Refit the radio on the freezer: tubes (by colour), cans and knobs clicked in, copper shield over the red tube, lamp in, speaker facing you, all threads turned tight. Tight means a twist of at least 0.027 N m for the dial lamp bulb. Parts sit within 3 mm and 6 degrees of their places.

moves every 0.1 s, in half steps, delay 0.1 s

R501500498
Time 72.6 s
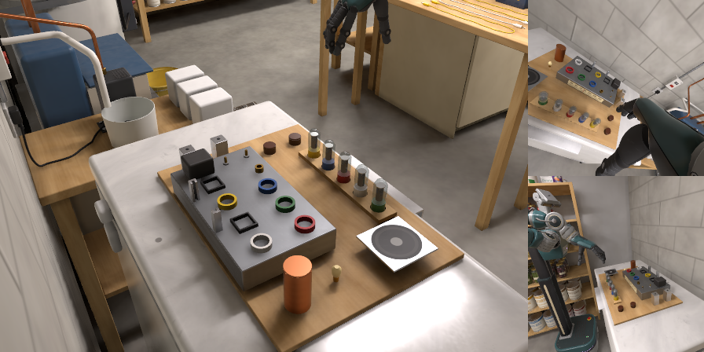C537 R547600488501600500407500463096t515488623i521606624m504606625r487607622l472604602e640534534

B499496499
B498487496
B496475492
B495467489
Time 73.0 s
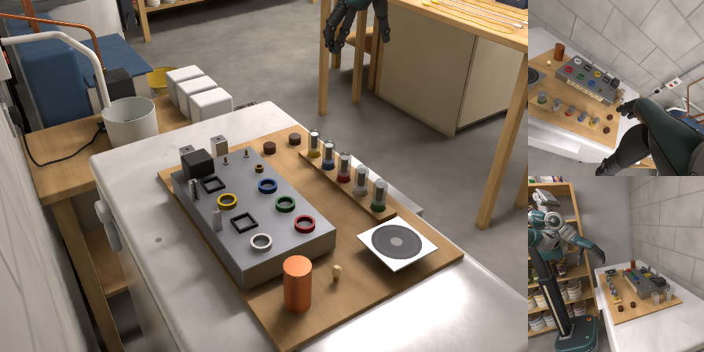C537 R547600491500600500407501464096t515488623i521606624m504606625r487607622l472604602e640534535

B495466489
B496473491
B498486495
R504496487
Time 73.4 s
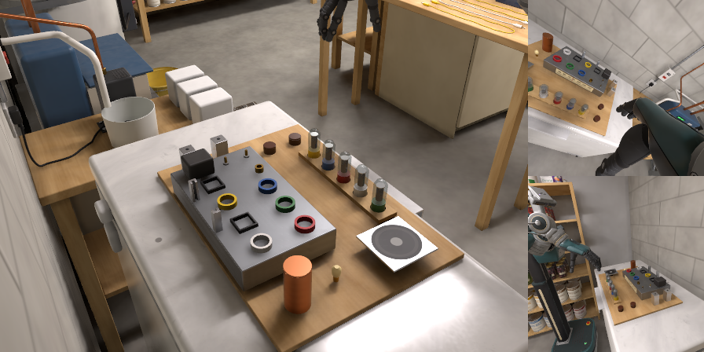C537 R545601508501600499406500467096t515488623i521606624m504606625r487607622l472604602e641534548

hold
hold
hold
hold
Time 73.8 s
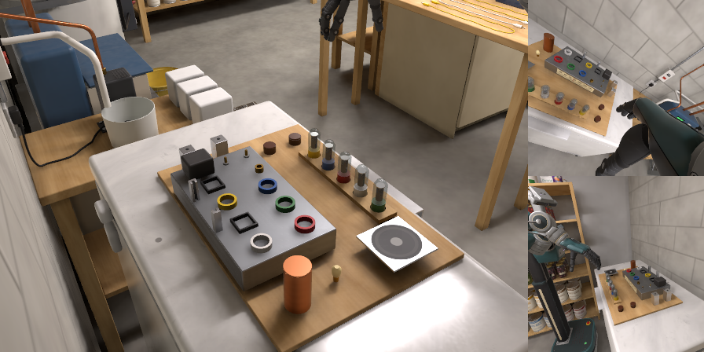C537 R546600506500600500406501467096t515488623i521606624m504606625r487607622l472604602e641533549

hold
hold
hold
hold
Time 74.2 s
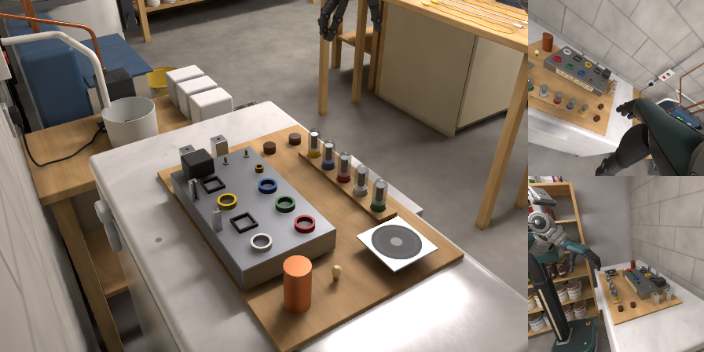C537 R546600507501600500406500467096t515488623i521606624m504606625r487607622l472604602e641534549

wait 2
Ri501500500r500495501
Rm501500500r500472499l501485506
Ri502500500m502500500r501440477l505454502
Rr502442452l507437477
